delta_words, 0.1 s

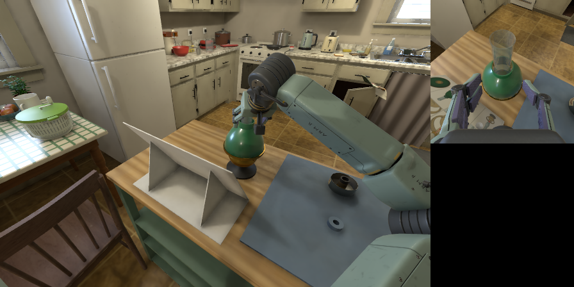R 114 290 539, 1 75 66, 100 0 -2, 80. Base. Head 29 35. Camera 1364, 0 58 81, 100 0 0

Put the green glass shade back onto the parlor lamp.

R up 17 near 38 tipaway 0 B500500500
